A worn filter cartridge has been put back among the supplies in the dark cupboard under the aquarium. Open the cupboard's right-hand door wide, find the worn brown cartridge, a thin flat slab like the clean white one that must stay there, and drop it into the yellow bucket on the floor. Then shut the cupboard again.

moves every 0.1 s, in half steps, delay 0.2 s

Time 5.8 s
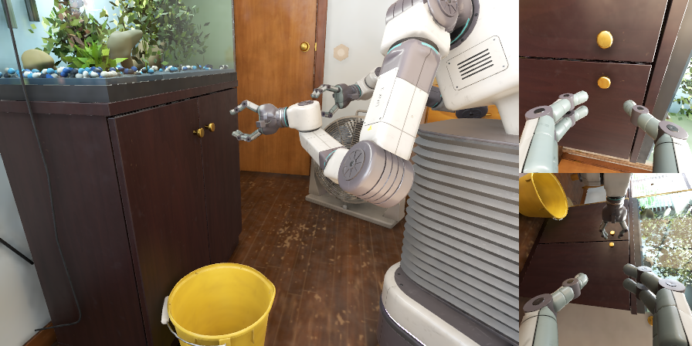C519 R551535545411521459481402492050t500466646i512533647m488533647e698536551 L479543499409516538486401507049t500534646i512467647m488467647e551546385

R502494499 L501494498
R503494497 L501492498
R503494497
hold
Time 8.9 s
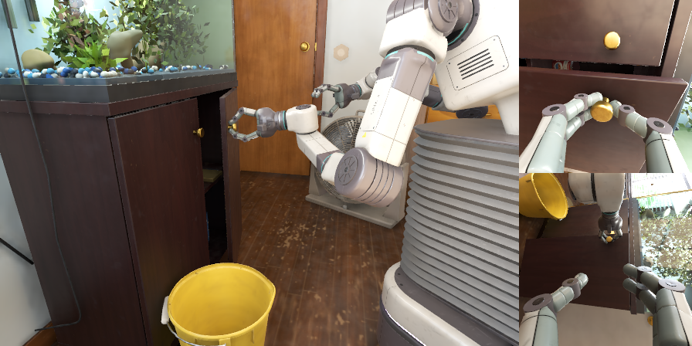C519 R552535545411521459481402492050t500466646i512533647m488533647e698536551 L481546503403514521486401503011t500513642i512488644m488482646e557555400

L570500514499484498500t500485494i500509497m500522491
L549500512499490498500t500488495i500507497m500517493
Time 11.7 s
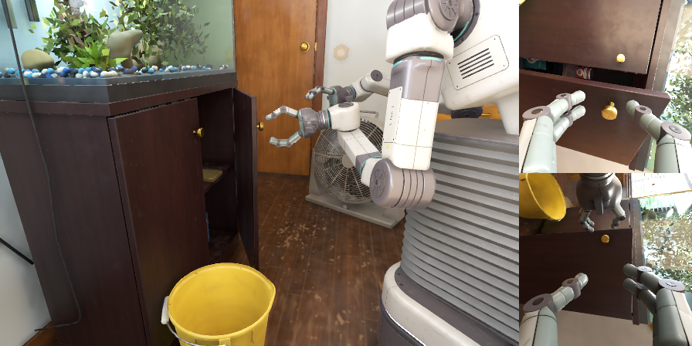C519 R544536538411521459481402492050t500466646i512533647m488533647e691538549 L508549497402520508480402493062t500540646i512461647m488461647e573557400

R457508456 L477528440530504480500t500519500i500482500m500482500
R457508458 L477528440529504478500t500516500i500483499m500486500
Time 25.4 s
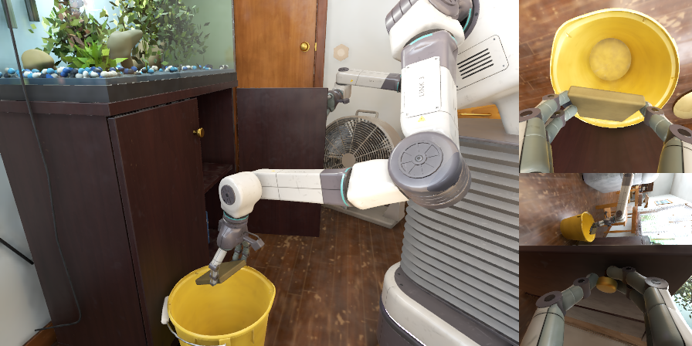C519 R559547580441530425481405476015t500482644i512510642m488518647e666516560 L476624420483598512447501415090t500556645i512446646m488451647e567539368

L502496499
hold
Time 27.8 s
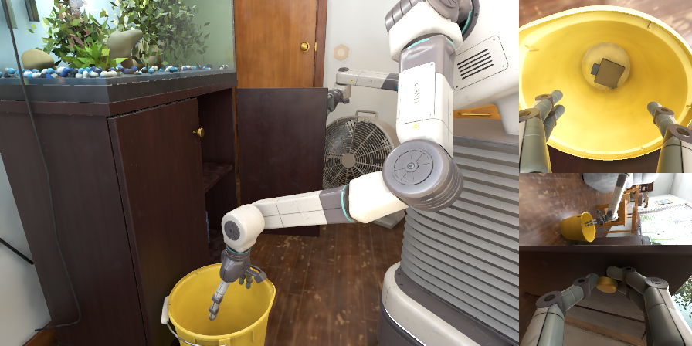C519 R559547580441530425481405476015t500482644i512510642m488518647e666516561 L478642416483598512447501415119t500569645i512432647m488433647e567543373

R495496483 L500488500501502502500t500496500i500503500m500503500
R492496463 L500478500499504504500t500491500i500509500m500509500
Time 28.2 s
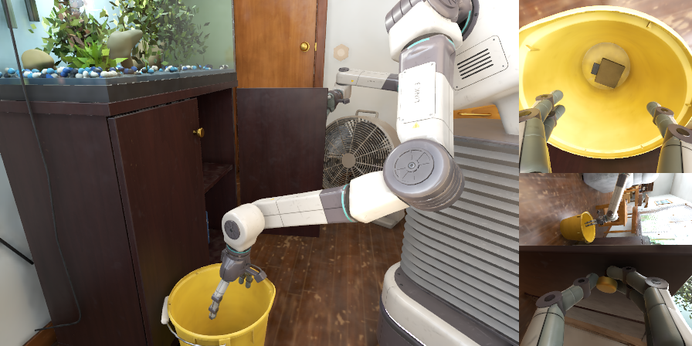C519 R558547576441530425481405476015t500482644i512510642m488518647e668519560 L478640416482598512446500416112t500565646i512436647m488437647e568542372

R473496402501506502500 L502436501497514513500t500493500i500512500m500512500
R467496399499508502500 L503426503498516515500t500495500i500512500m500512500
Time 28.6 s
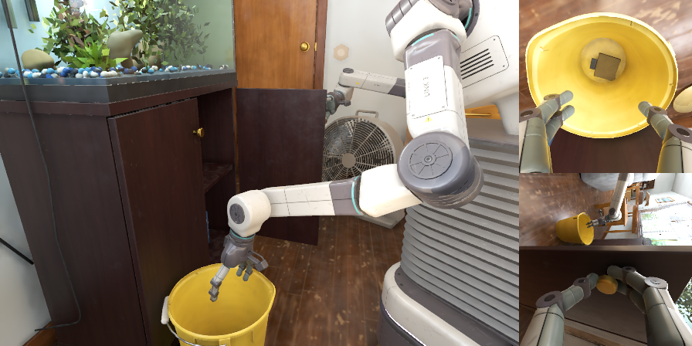C519 R554548560439531427481405476015t500482644i512511644m488517645e675525558 L478630416475596512440494420089t500555646i512449647m488450647e571539368

R450492406499512502500 L506440538495522520500t500492500i500512500m500512500
R445492411497512503500i500502501m500478489e482520480 L510448551496522522500t500491500i500512500m500511500
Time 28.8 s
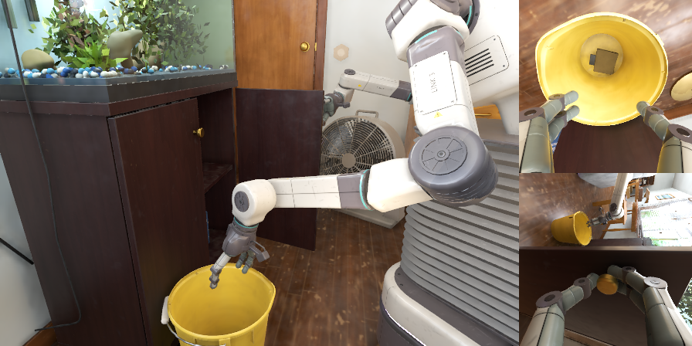C519 R550548550437530428480405477014t500483644i512511645m488517645e676528556 L478622418471595513435490425079t500552646i512456647m488457647e573536364

R440492415497514503500 L512454561496524524500t500491500i500505500m500505500
R435490420497516505500 L514460567496526524500t500491500i500505500m500504500
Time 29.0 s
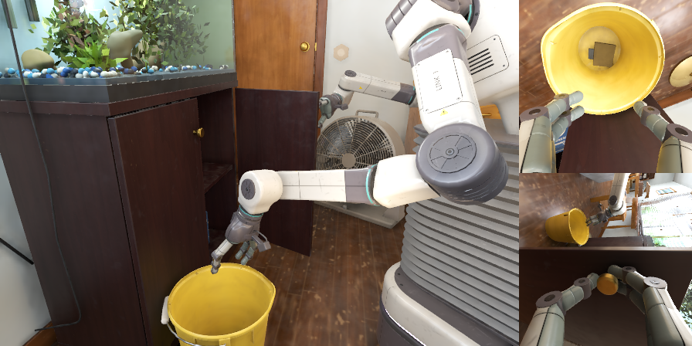C519 R545548541434530431480405478014t500483644i512512645m488516644e676531553 L479617422465593514430484430067t500548646i512463647m488464647e575535363

R430490424497516505500i500499500 L513460571496526524500t500489500
R424490427497518505500t500518492i500489494m500484493 L514460573494526524500t500498500i500503500m500503500
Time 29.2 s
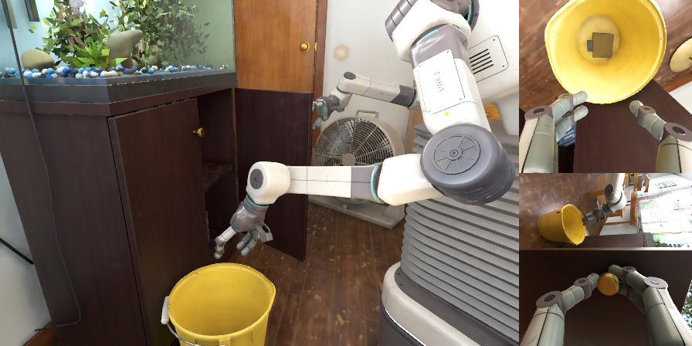C519 R538548532431529433479404480013t500484643i512512646m488515644e674533551 L480612429459590515426477437058t500542646i512467647m488467647e577535363

R422490432497520505500e450506468 L514458573494526524500t500491498i500510498m500510498
R419490437498522507500i500493496m500483492e446504467 L515458571496526524500t500496500i500501500m500501500e502516516
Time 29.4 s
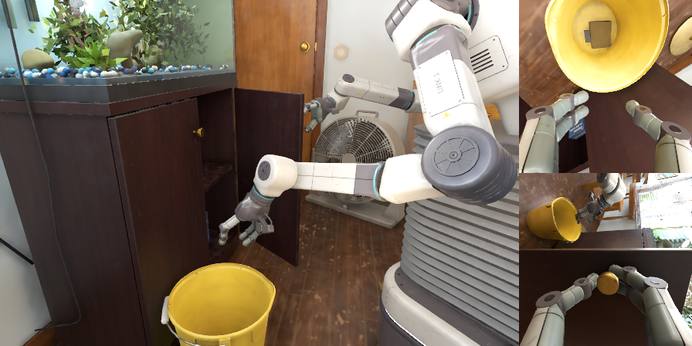C519 R530548525427527437479404482013t500484643i512512646m488515644e670535548 L481609436453586518423469445051t500536646i512468647m488468647e578535363

R417490446498522507500 L514460569496526524500t500492499i500504499m500504499e500516516
R413492447498524507500t500520491i500493496m500492498 L515460571496526524500t500499501i500496501m500496501e496516516
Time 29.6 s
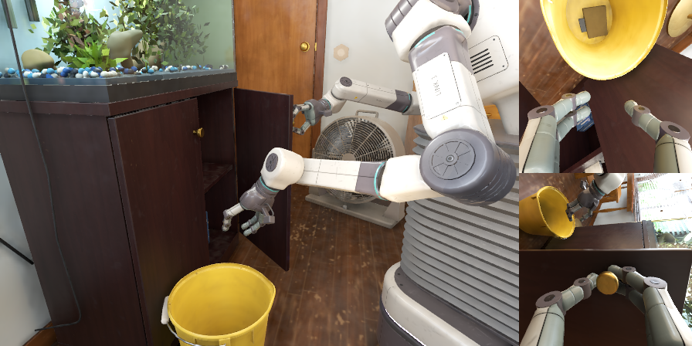C519 R522548518422526443479403485013t500483644i512511645m488514643e665536545 L482604444447582521421461453044t500534645i512473646m488473646e579536364

R413494455497524505500 L512460569496526524500e490514515
R412494459497526505500 L512462567496526524500e488514516
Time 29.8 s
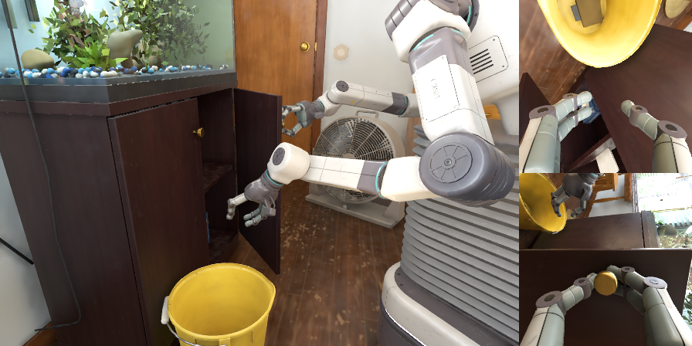C519 R512548513417523449481403488010t500483644i512509644m488510641e659536541 L484601451443578525420454461040t500530645i512473646m488473646e579538366

R419492468497524505500 L512466559497522519500
R431492475499520504500 L509470549498518515500
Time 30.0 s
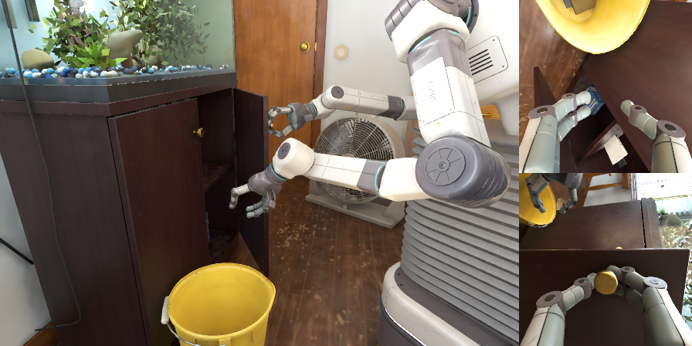C519 R502548508412520457482402491009t500483644i512509643m488510642e653537536 L485597459439573529421446470043t500531646i512471647m488471647e579539367

R452492482499516502500 L507478535497514513500
R472492489501510502500t500514494i500495498m500495499 L506484521498508509500
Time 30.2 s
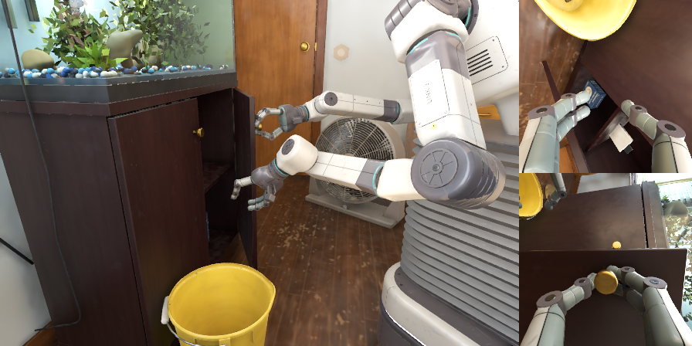C519 R494548506408518465483402494009t500484644i512509643m488510642e646538527 L486593465436570533423441476044t500531646i512470647m488470647e578540368

R488492493t500505498i500498499m500498500
Rt500499500i500501500m500501500
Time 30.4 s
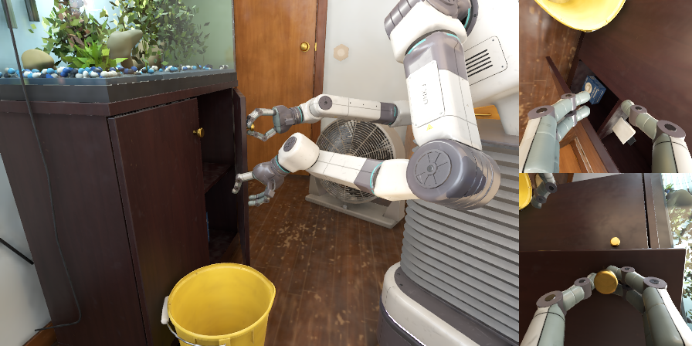C519 R489548505406517471484401495009t500484644i512509643m488509641e641538520 L486592469435567535424437480044t500531646i512470647m488470647e576540369

Rt500499500i500502500m500502500
Rt500499500i500503500m500504501 L502496499
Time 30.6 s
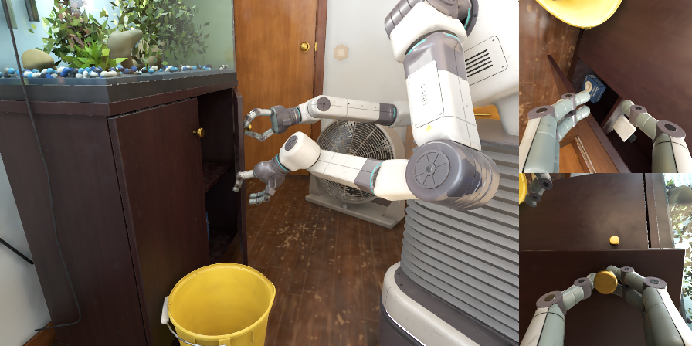C519 R487548504406516472484401495009t500482644i512509643m488508641e640538517 L487591469435567536425437481044t500531646i512470647m488470647e576541369

Rt500500499i500503500m500505501
Rt500496499i500509501m500510502
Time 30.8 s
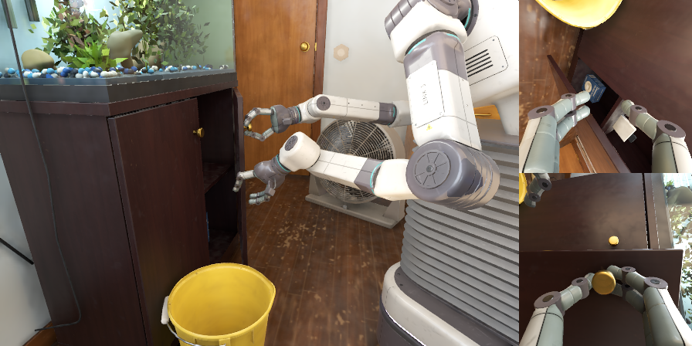C519 R488547504406517471484401494014t500479645i512511643m488509641e639537518 L487591469435567536425437481044t500531646i512470647m488470647e576541369

Rt500488500i500518502m500522504
Rt500485500i500517502m500527505
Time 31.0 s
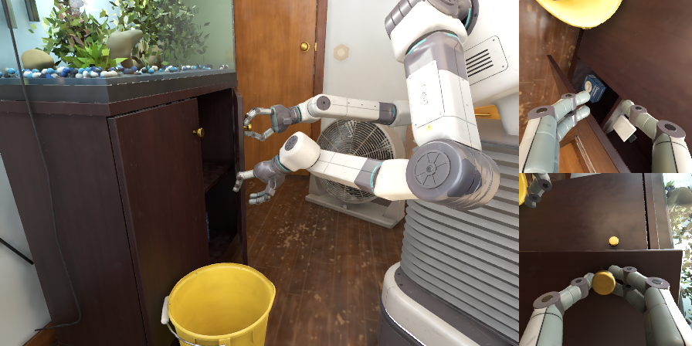C519 R488547504406517471484401494016t500479645i512512643m488510641e639537518 L487591469435567536425437481044t500531646i512470647m488470647e576541369

Rt500490501i500513502m500524504 L500496500
Rt500497501m500508502
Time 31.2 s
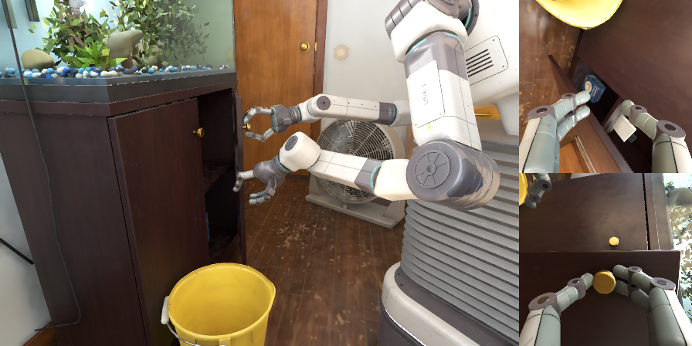C519 R488547504406517471484401494033t500472644i512522645m488522644e639537518 L487591469435567536425437481044t500531646i512470647m488470647e576541369

Rt500501501m500499501
Rm500495500
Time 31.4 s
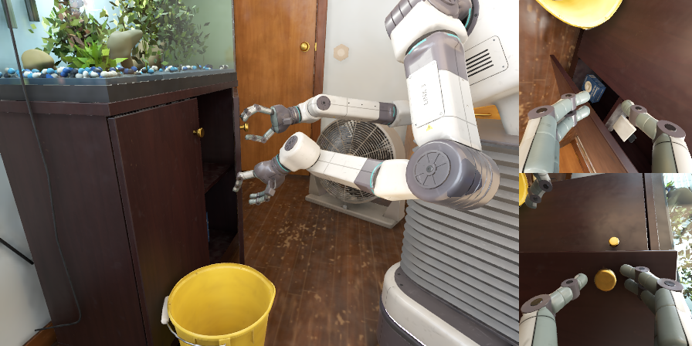C519 R488547504406517471484401494051t500465645i512529646m488537646e639537518 L486591469435567536425437481044t500531646i512470647m488470647e576541369

Ri500501500m500496500
hold
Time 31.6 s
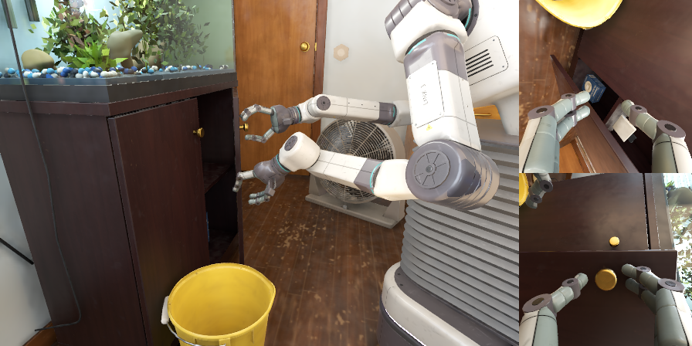C519 R488547504406517471484401494050t500466645i512531646m488535647e639537518 L486591469435567536425437481044t500531646i512470647m488470647e576541369

hold
hold
hold
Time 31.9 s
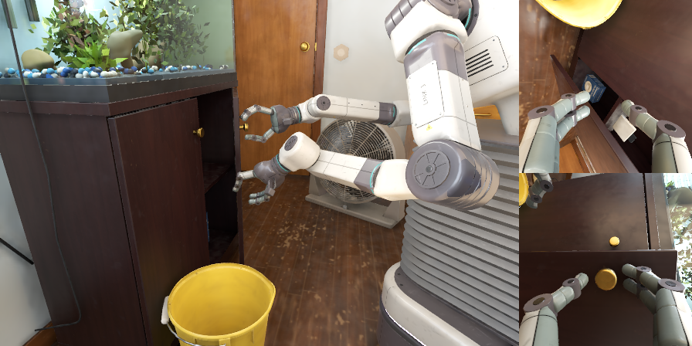C519 R488547504406517471484401494048t500467646i512532646m488532647e639537518 L486591469435567536425437481044t500531646i512470647m488470647e576541369

R504494499
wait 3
R513494503 L510498514501502504500
R524490506t500497500i500503500m500502500 L519498530502502506500
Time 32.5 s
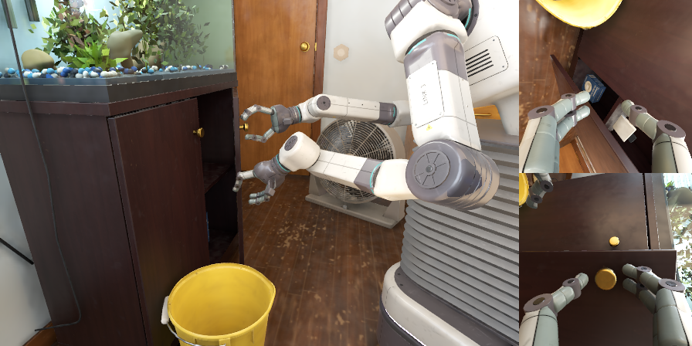C519 R488547504406517471484401494048t500467646i512532646m488532647e639538518 L486591469435567536425437481044t500531646i512470647m488470647e576541369

R540488512t500492500i500509500m500508500 L534500555502504508500
R555486518t500486500i500514500m500514500 L543502573501504512500e523540556
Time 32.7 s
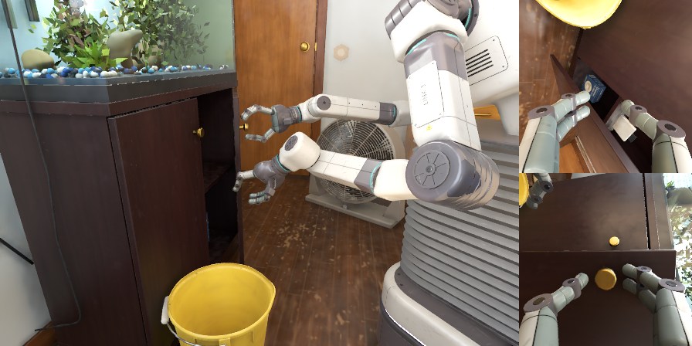C519 R488547504406517471484401494048t500467646i512532646m488532647e640538518 L487591470434566536425437481044t500531646i512470647m488470647e577541370

R565486524t500483500i500517500m500517500 L546504585502506514500e528544567
R567484527t500486500i500514500m500514500 L543502590504506514500
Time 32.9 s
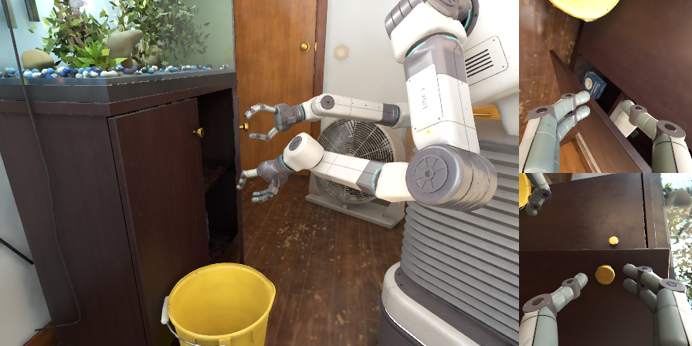C519 R494546506406517471484401494057t500462646i512536646m488536647e647542520 L491592478433564538427434482044t500531646i512470647m488470647e580546376

R569484531i500509500 L526504590504506514500
R567486532 L507504587504506515500
